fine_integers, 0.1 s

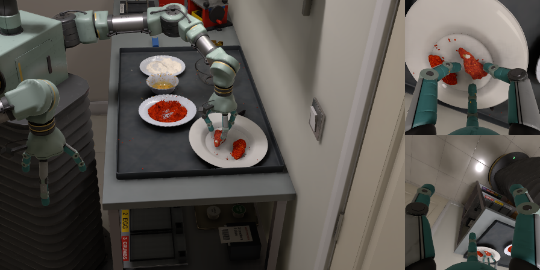R 417 -321 229, 0 0 -100, -50 86 0, 142, tips 0 -82 147, 71 41 147, -71 41 147. L 606 286 66, 0 0 -100, -99 -15 0, 49, tips 0 32 146, 28 -16 146, -28 -16 146. Base. Camera 1189 -1067 1108, -35 73 -59, 89 46 3
41694,-32136,22865,8207,-30313,-50,14210,0,-8206,14657,7072,4081,14673,-7072,4082,14673,60565,28591,6603,-23804,20490,14,4860,0,3166,14634,2800,-1628,14624,-2842,-1648,14609,0,0,0

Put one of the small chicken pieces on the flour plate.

41676,-32146,22872,8207,-30313,-48,14210,0,-8260,14662,7068,4079,14675,-7067,4080,14675,58028,33166,9022,-26779,16406,31,4362,0,2936,14538,2455,-1427,14521,-2510,-1447,14507,5,-19,-3
